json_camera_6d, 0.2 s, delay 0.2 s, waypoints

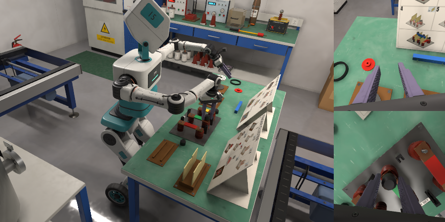R 248 39 1525, -5 83 56, -97 8 -21, 41. L 471 -269 1854, 64 69 33, -16 54 -82, 44. Base. Camera 938, 6 -83 -56
{"right": {"position": [0.248, 0.039, 1.525], "rotation": [0.223, 0.554, -0.802, -0.973, 0.081, -0.215], "gripper": 0.041}, "left": {"position": [0.471, -0.269, 1.854], "rotation": [0.752, -0.474, -0.459, -0.161, 0.543, -0.824], "gripper": 0.044}, "base": [0.000, 0.000, 0.000]}

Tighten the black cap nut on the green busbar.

{"right": {"position": [0.248, 0.039, 1.525], "rotation": [0.886, 0.299, -0.354, -0.460, 0.474, -0.751], "gripper": 0.041}, "left": {"position": [0.471, -0.268, 1.854], "rotation": [0.752, -0.474, -0.459, -0.161, 0.543, -0.824], "gripper": 0.044}, "base": [0.000, 0.000, 0.000]}
